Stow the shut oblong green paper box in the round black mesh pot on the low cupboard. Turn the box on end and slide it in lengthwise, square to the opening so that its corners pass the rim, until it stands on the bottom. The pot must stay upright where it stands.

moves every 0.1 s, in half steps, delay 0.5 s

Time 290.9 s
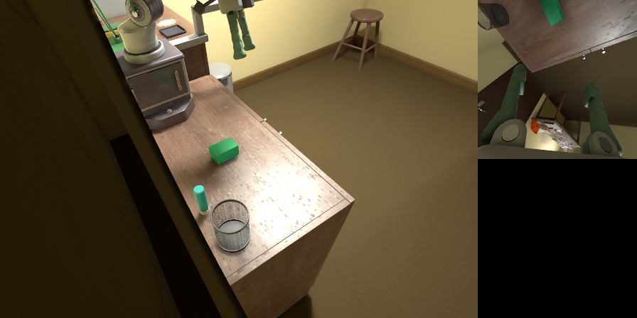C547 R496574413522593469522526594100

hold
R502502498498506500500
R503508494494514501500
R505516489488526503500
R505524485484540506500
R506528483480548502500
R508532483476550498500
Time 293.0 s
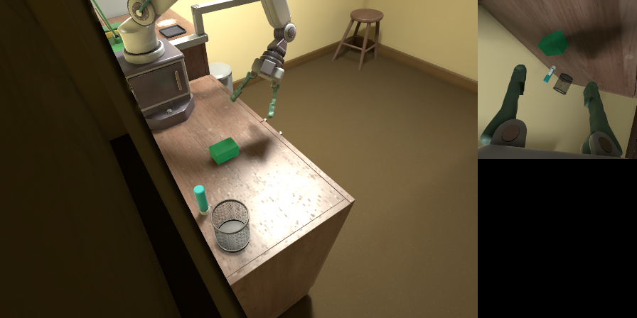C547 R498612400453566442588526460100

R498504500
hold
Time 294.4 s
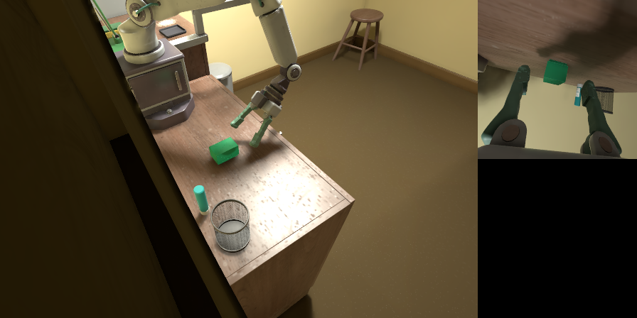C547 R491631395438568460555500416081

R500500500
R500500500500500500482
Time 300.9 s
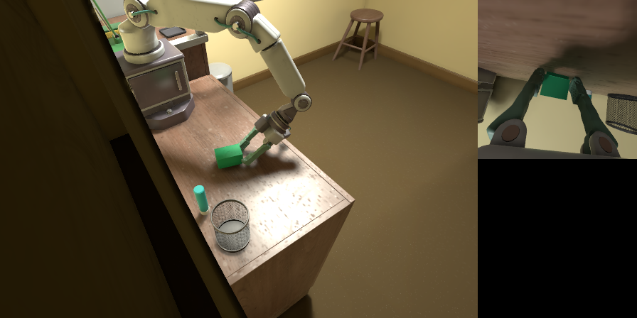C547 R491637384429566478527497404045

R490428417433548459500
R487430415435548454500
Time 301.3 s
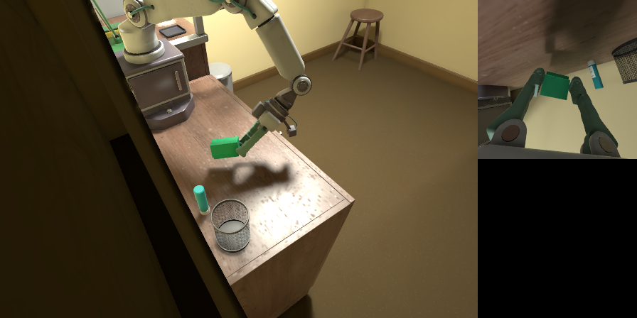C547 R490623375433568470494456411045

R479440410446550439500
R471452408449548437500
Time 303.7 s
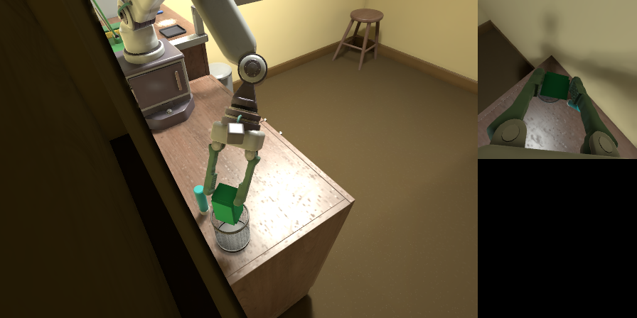C547 R484598319474576440408499539045

R500526500
R500516500
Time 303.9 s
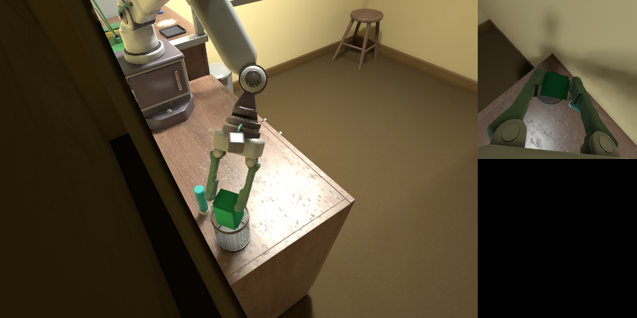C547 R484603319474576440408499539045

R500508500
hold
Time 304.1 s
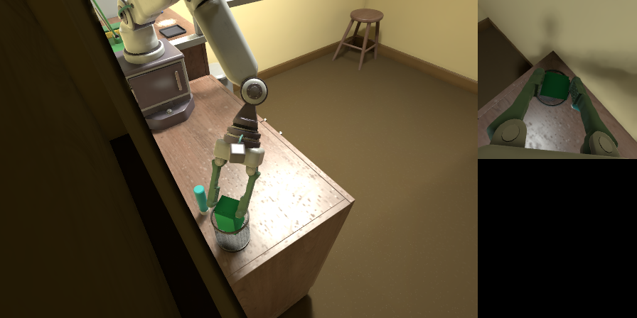C547 R484609319474576440408498539045

hold
hold
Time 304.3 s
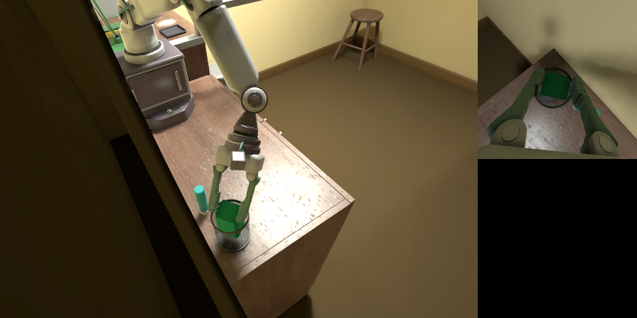C547 R484612319474576440408499539045

R500500500500500500510
R500500500500500500507
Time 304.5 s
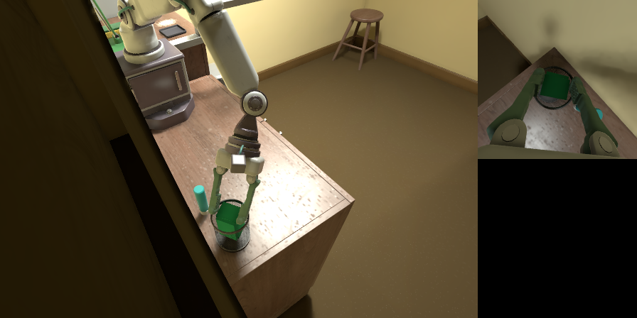C547 R484614319474576440408499539045

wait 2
R500492502
R500476502
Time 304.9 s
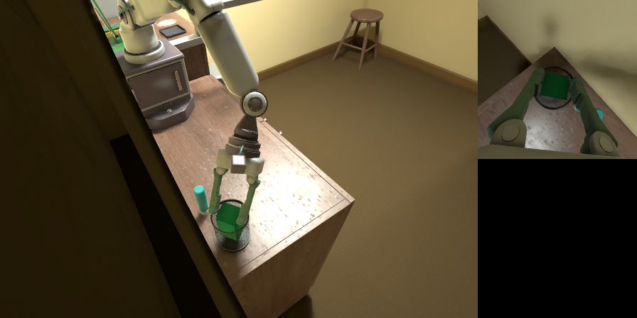C547 R484614319474576440408499539045

R505458510
R510444521
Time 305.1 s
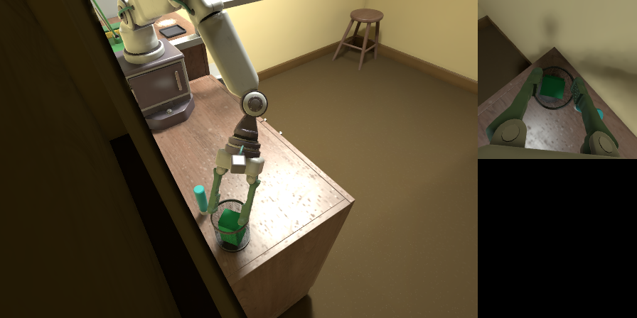C547 R484614319474576440408499539052

R513432533500500500540
R516426537500500500540
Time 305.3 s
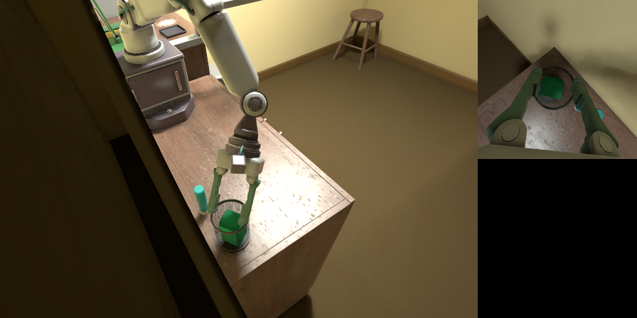C547 R484614319474576440408499539052

R513432533500500500540
R513446525502500502531
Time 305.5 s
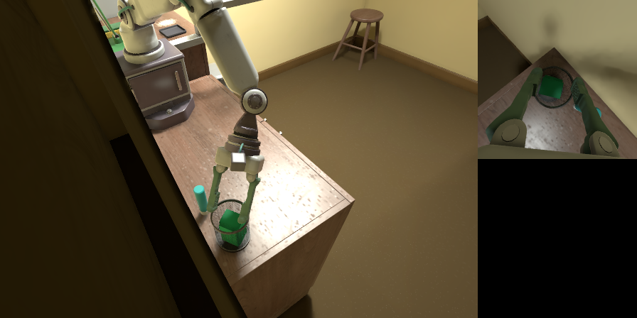C547 R484612319474576440408499539052

R508468515
R503486506500500500500
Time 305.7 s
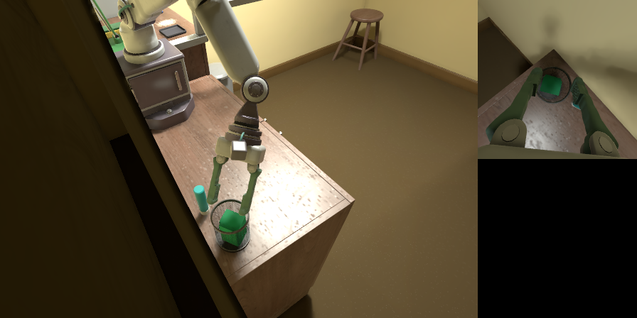C547 R485606321474576440408499539052

hold
R500500500
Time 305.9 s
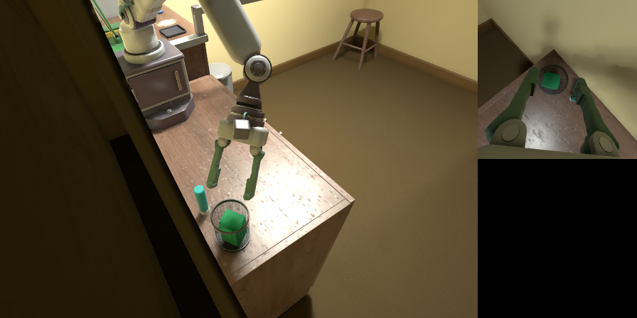C547 R486598325474576440408499539069

hold
hold
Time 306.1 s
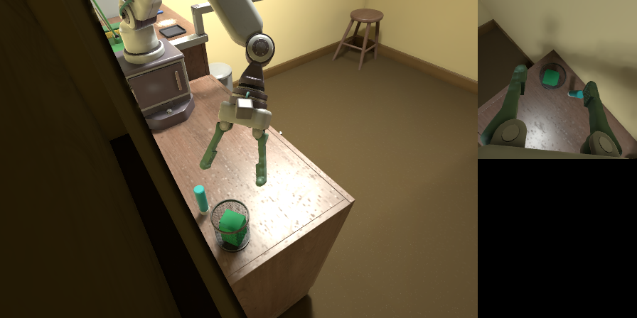C547 R488592328474576440408498538100

hold
hold
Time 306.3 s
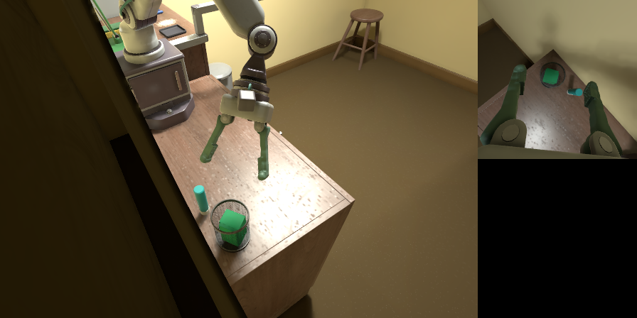C547 R488590329474576440408498538100

hold
hold
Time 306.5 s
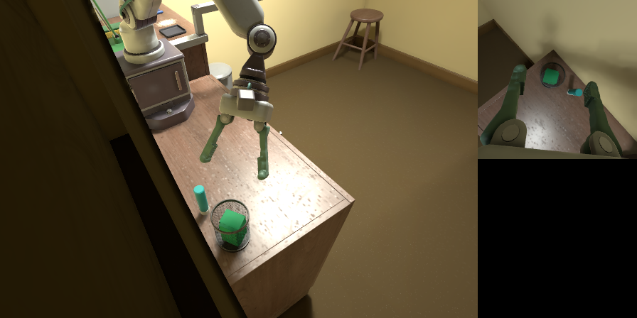C547 R488590329474576440408499538100

hold
hold
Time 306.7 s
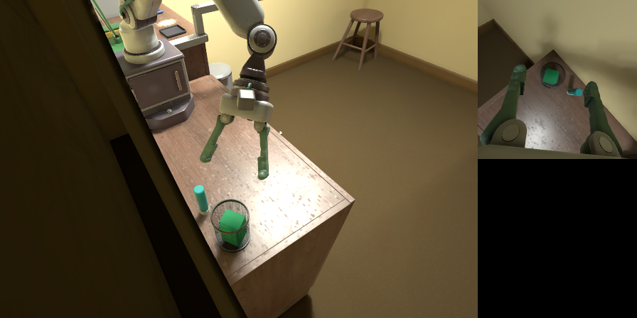C547 R488590329474576440408498538100

hold
hold
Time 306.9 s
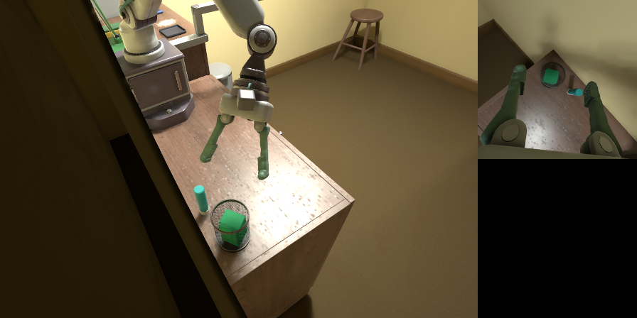C547 R488590329474576440408498538100

hold
hold
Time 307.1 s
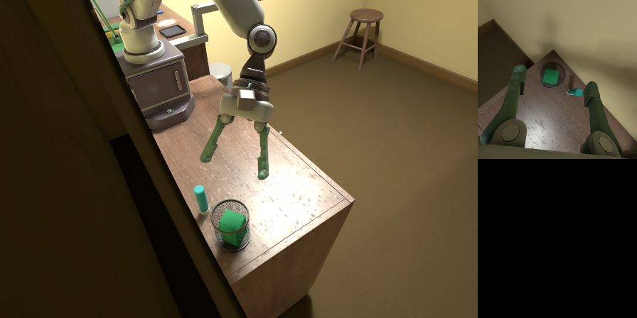C547 R488590329474576440408498538100

done
